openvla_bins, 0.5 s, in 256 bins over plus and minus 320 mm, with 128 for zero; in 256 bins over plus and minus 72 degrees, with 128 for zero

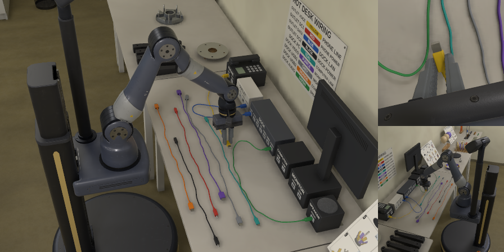R 157 60 1830, 5 87 49, -96 18 -23, 14. Base. Camera 1280, 2 -76 -65

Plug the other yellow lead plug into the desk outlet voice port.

134 97 151 129 91 96 0 128 128 128
